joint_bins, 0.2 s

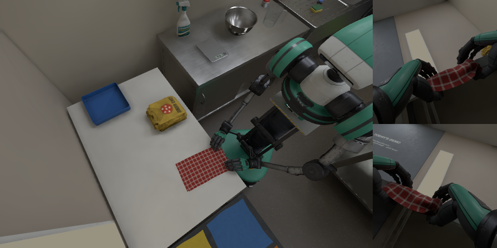R joints -3 9 -20 62 -2 57 13, 454 -90 808, 85 44 -28, 28 7 96, 49, tips 15 14 124, 21 77 125, 4 79 125, -13 80 122, -28 76 109. L joints 34 20 -102 59 -95 -80 157, 452 21 807, 86 -42 -28, -29 5 -96, 50, tips 15 -13 125, 21 -78 126, 4 -78 125, -13 -80 122, -27 -76 109. Torso joints 346. Base. Camera 853 76 1916, -27 -34 -90, -84 54 5

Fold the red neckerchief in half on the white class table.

122 129 128 135 128 126 127 89 128 133 128 128 128 128 128 125 128 128 123 128 128 126 128 127 131 128 135 128 127 124 92 128 122 128 128 129 128 128 129 128 128 130 127 128 129 128 128 128 128 128
